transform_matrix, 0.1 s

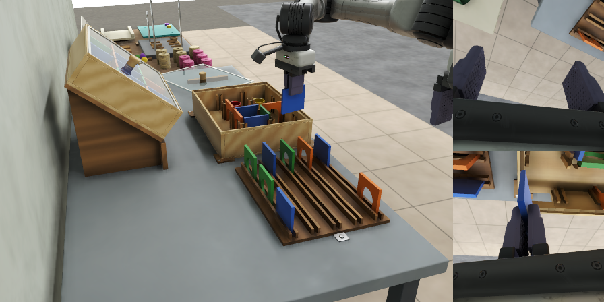R 319 -416 964, 0 0 -100, -2 -100 0, 5. L 436 107 1082, 0 0 -100, 0 -100 0, 94. Base. Camera 1001 388 1330, -45 -76 -46, -85 52 -2
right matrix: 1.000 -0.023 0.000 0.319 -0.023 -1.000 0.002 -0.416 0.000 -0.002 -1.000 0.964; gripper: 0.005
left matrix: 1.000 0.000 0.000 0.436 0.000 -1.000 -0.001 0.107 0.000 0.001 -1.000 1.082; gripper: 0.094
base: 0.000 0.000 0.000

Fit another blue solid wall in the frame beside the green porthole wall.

right matrix: 0.979 -0.204 -0.002 0.302 -0.204 -0.979 0.002 -0.467 -0.003 -0.001 -1.000 0.958; gripper: 0.000
left matrix: 1.000 0.001 0.000 0.436 0.001 -1.000 0.000 0.107 0.000 0.000 -1.000 1.082
